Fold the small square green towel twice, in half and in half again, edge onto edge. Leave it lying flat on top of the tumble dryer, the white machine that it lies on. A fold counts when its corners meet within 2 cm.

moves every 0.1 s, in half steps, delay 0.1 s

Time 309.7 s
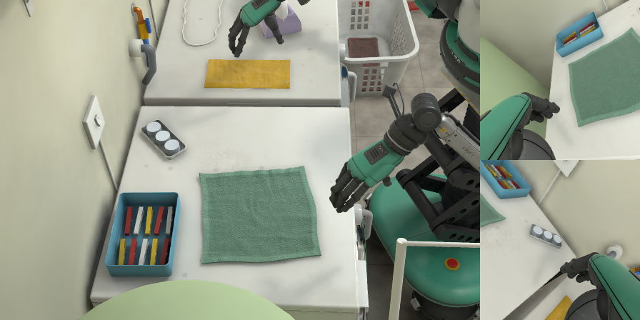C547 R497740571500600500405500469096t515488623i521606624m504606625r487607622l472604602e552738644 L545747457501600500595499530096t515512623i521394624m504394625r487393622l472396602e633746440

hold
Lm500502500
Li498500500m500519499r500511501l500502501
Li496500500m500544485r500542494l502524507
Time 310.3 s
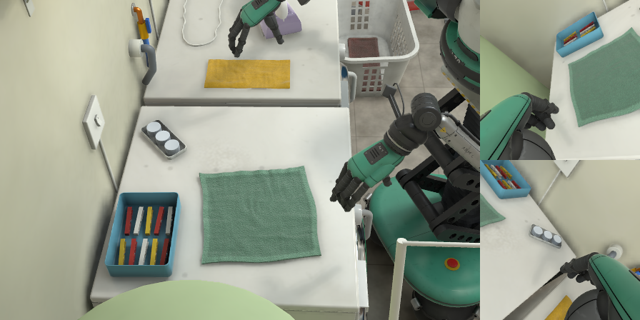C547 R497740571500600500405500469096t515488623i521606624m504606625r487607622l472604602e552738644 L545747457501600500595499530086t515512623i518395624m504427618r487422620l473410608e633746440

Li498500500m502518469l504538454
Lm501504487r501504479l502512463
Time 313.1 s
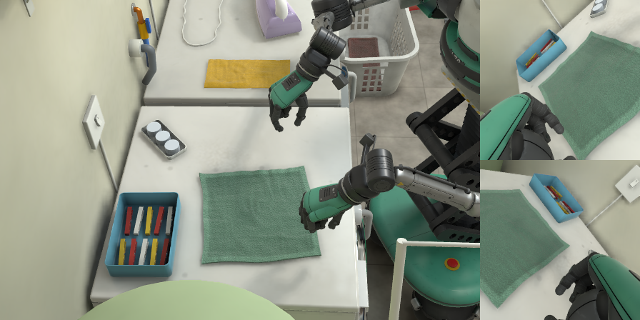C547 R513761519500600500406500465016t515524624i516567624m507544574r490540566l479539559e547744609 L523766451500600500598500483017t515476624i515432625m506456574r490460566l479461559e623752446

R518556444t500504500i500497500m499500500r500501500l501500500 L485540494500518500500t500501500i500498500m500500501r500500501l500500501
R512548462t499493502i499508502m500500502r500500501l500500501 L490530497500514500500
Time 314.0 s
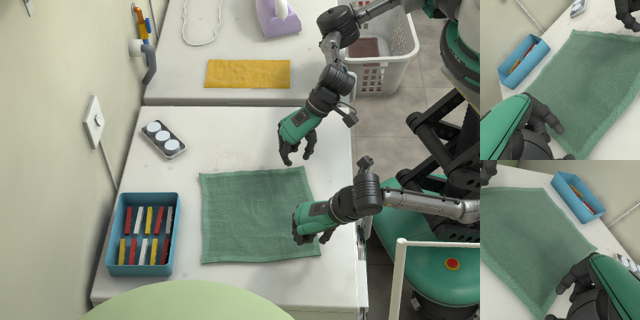C547 R517775507500600500407500463016t515525624i515569625m506544574r490540566l478539559e550750599 L520775450500600500595500468017t515476624i515430626m506457574r490460566l479461560e620754449

R499512494500498500500 L502512501
R499520494 L503520500
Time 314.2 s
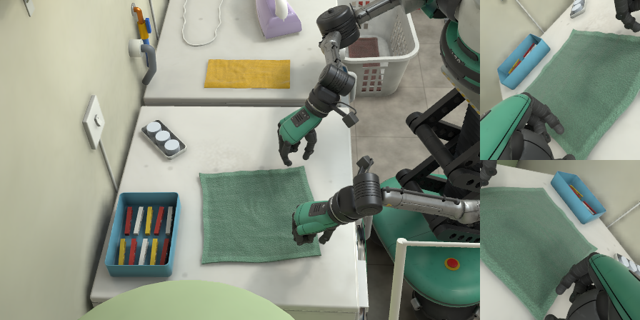C547 R517775507500600500407500463017t515525624i515569625m506544574r490540566l478539559e550750598 L520775450500600500595500468017t515476624i515430626m506457574r490460566l479461560e620754449

R498524496 L501524498
R498522499 L500520500
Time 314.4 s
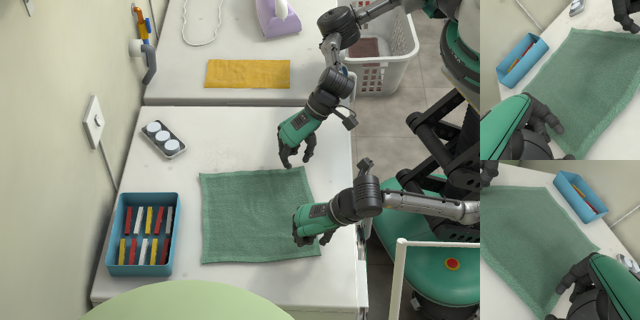C547 R517777506500600500407500462017t515524624i515569625m506544574r490540566l478539559e551751598 L520778450500600500595500469017t515476624i515430626m506457574r490460566l479461560e621755449

R500518500 L500516500
R502512501 L502512501
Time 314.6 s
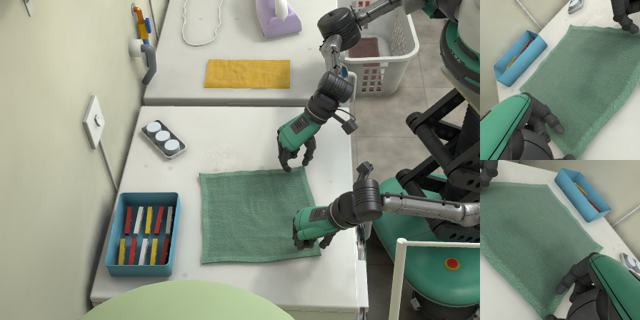C547 R516780506500600500407500462017t515524624i515569625m506544574r490540566l478539559e551752598 L520780450500600500595500469017t515476624i515430626m506457574r490460566l479461560e621756449

R502508501 L502508501
R500504500 L500504500
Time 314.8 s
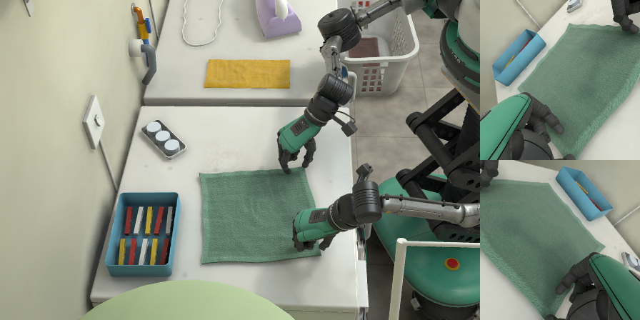C547 R516781506500600500407500462017t515524624i515569625m506544574r490540566l478539559e551752598 L520781450500600500595500469017t515476624i515430626m506457574r490460566l479461560e622756449

R500504500 L500502500
R500504500 L500504500
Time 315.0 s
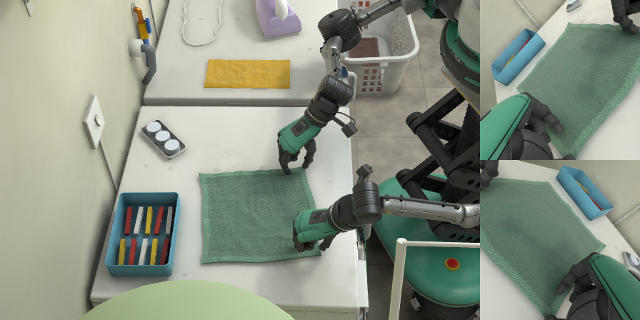C547 R516782506500600500407500462017t515524624i515569625m506544574r490540566l478539559e551753598 L520782450500600500595500469017t515476624i515430626m506457574r490460566l479461560e622756449

R500504500 L500504500
R500504500 L500504500
